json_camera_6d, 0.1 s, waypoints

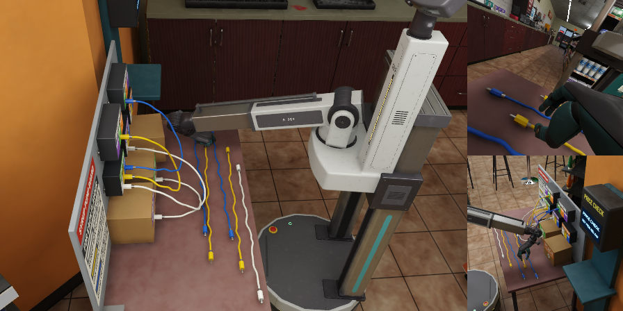R -133 -64 1995, 4 52 86, 100 -9 0, 23, tips 15 29 122, 24 67 123, 6 67 123, -9 32 79, -18 32 70. Base. Camera 2095, 6 -74 -66
{"arm": {"position": [-0.133, -0.064, 1.995], "rotation": [-0.074, -0.852, 0.518, 0.996, -0.086, 0.002], "gripper": 0.023, "thumb": [0.015, 0.029, 0.122], "index": [0.024, 0.067, 0.123], "middle": [0.006, 0.067, 0.123], "ring": [-0.009, 0.032, 0.079], "little": [-0.018, 0.032, 0.070]}, "base": [0.000, 0.000, 0.000]}

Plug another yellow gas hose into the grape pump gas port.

{"arm": {"position": [-0.134, -0.067, 2.004], "rotation": [-0.060, -0.848, 0.526, 0.998, -0.070, 0.000], "gripper": 0.023, "thumb": [0.015, 0.029, 0.122], "index": [0.024, 0.067, 0.123], "middle": [0.006, 0.067, 0.123], "ring": [-0.009, 0.031, 0.077], "little": [-0.018, 0.033, 0.071]}, "base": [0.000, 0.000, 0.000]}
